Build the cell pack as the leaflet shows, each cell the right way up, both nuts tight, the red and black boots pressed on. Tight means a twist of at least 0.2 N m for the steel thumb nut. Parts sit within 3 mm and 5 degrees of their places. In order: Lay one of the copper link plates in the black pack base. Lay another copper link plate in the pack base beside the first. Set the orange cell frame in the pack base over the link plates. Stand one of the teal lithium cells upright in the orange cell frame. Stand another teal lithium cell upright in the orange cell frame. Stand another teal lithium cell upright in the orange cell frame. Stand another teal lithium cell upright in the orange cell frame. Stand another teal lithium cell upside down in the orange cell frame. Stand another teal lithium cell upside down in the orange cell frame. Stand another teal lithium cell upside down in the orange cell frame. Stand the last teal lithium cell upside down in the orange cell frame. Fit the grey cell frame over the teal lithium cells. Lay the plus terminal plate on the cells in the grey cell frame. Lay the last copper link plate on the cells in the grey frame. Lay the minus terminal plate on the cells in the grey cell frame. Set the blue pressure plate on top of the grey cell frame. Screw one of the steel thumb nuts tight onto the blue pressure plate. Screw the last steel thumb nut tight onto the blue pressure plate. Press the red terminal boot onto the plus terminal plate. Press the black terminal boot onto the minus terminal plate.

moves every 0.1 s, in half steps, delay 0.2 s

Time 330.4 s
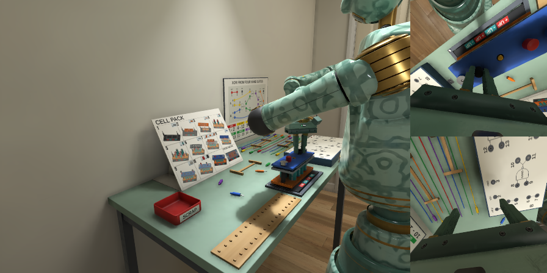C513 R615563548500600500574500433092e686491546 L596575470500600500400500495019e546531419

hold
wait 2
L500498500500500500512
hold
hold
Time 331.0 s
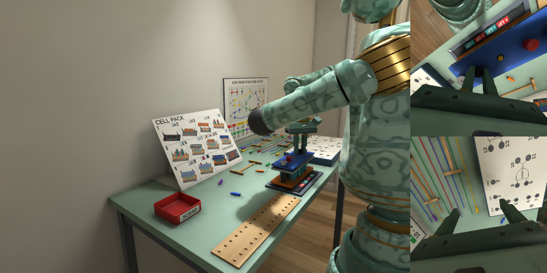C513 R615563548500600500574500433092e686491546 L596575470500600500400500495024e546531419

hold
L500492497
L500474497
L495458494500500500503
L486454480
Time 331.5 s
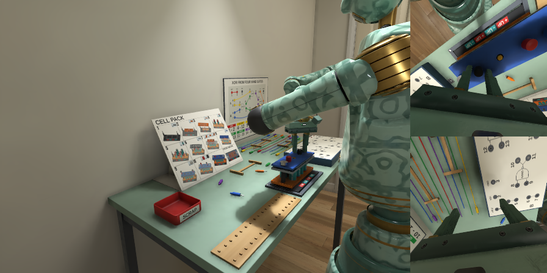C513 R615563548500600500574500433092e686491546 L596573470500600500400500495031e546530419

L473458462500500500506
L459460443
L449460430497500500507e447466440
L445460423e448470429
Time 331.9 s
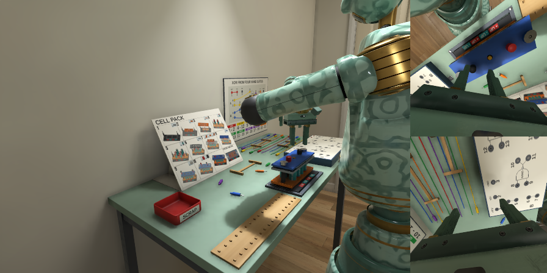C513 R615563548500600500574500433092e686491546 L593565466500600501400500495040e540522418

L445460423498500501506
L445460423
L447460425500500500505
L449462430
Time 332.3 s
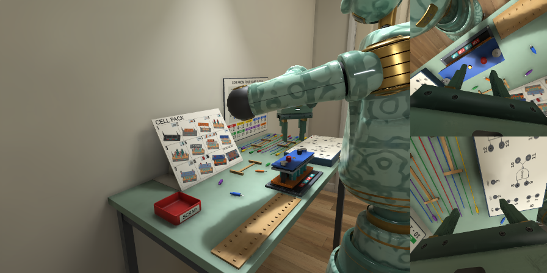C513 R615563548500600500574500433092e686491546 L580555449499600501400499494053e529515403

L457468440497500500500
L468478456
L480486473
hold
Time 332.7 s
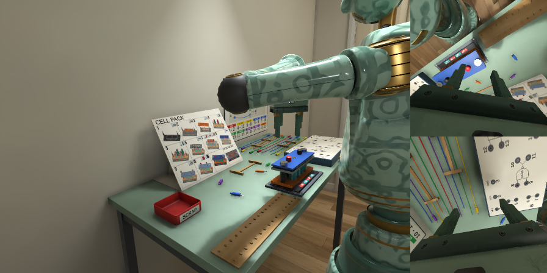C513 R615563548500600500574500433092e686491546 L570548436500600501400500494058e522508385

L497498497498502501503
hold
L502500499500500500500
hold
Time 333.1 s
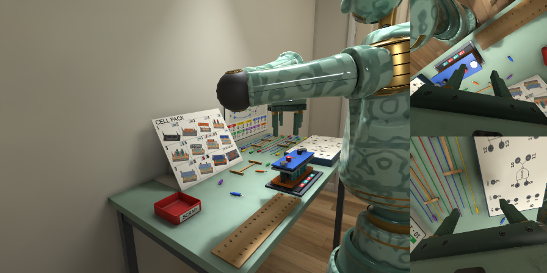C513 R615563548500600500574500433092e686491546 L568547433499600500400499495061e521506381

hold
hold
hold
hold
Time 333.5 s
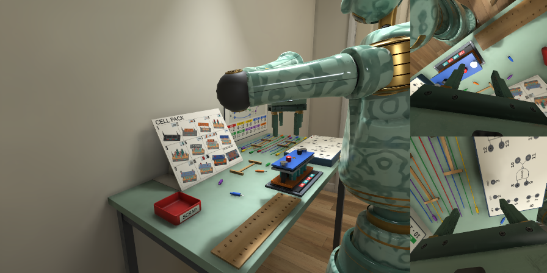C513 R615563548500600500574500433092e686491546 L568547433500600500400500495061e521506381

hold
hold
hold
hold
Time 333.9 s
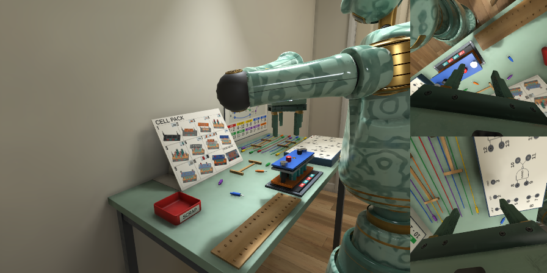C513 R615563548500600500574500433092e686491546 L568547433500600500400500495061e521506381

hold
hold
hold
hold
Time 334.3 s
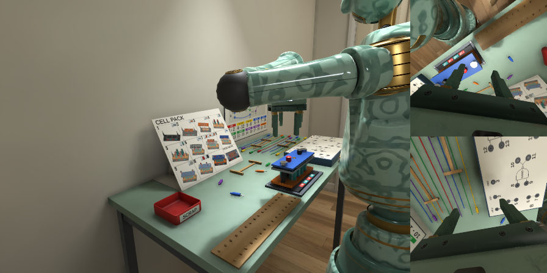C513 R615563548500600500574500433092e686491546 L568547433500600500400500495061e521506381

done
